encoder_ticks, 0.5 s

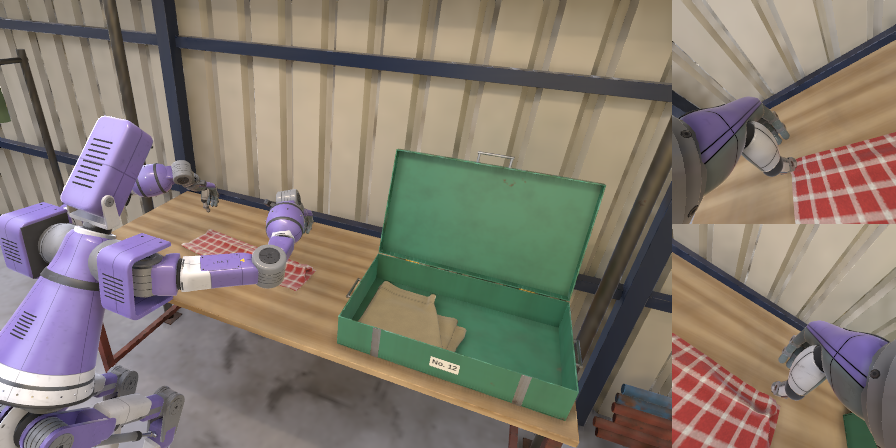R joints 117 56 -67 82 69 -66 27, 672 -320 153, 5 7 -100, 100 0 5, 32, tips 15 23 124, 21 70 125, 4 70 125, -13 71 122. L joints 121 28 -73 83 51 -80 61, 690 93 153, 7 -6 -100, -99 -12 -6, 31, tips 15 -23 124, 21 -70 125, 4 -70 125, -12 -70 121. Torso joints 264. Base. Camera -525 -976 947, 81 34 -48, 41 -91 4
3385,2685,1281,2983,2834,1292,2353,32,15,23,124,21,70,125,4,70,125,-13,71,122,3429,2371,1212,2995,2627,1143,2739,31,15,-23,124,21,-70,125,4,-70,125,-12,-70,121,264,0,0,2048

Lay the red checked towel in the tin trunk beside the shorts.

3376,2672,1291,2968,2881,1303,2273,50,15,14,124,21,80,125,4,81,125,-13,81,122,3424,2351,1209,3023,2607,1103,2808,51,15,-13,124,21,-80,125,4,-80,125,-12,-81,121,264,0,0,2048
